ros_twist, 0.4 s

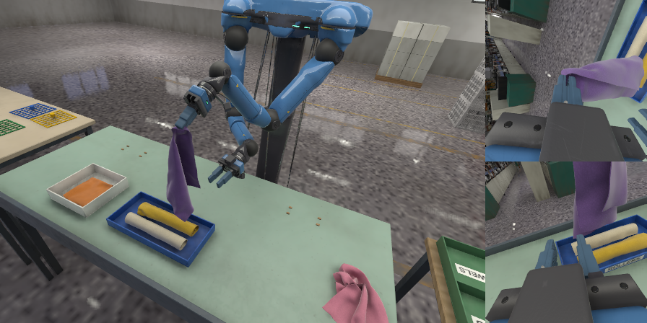R 587 -20 231, 95 -21 -24, -22 -98 -1, 34. L 658 -104 476, 81 -14 -56, -58 -8 -81, 3. Base. Camera 1186 326 824, -75 -31 -58, -43 90 8

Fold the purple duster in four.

right_twist: {linear: {x: 0.009, y: -0.077, z: 0.003}, angular: {x: 0.06, y: 0.13, z: -0.51}}
right_gripper: {position: 0.034}
left_twist: {linear: {x: 0.002, y: -0.099, z: 0.000}, angular: {x: 0.00, y: 0.00, z: -0.02}}
left_gripper: {position: 0.003}
cmd_vel: {linear: {x: 0.000, y: 0.000}, angular: {z: 0.000}}
